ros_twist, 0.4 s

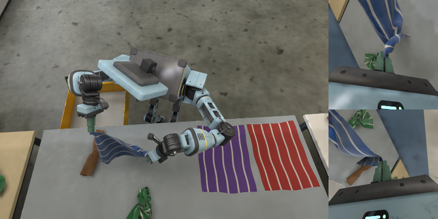R 566 -108 1261, 72 9 -69, 70 -6 71, 2. L 576 148 1075, 34 -49 -80, -74 38 -56, 2. Base. Camera 707 327 2000, -41 -20 -89, -34 94 -5

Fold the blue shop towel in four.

right_twist: {linear: {x: -0.003, y: 0.032, z: 0.051}, angular: {x: 0.04, y: -0.05, z: 0.02}}
right_gripper: {position: 0.000}
left_twist: {linear: {x: -0.001, y: -0.055, z: -0.041}, angular: {x: -0.51, y: 0.35, z: 0.15}}
left_gripper: {position: 0.000}
cmd_vel: {linear: {x: 0.000, y: 0.000}, angular: {z: 0.000}}
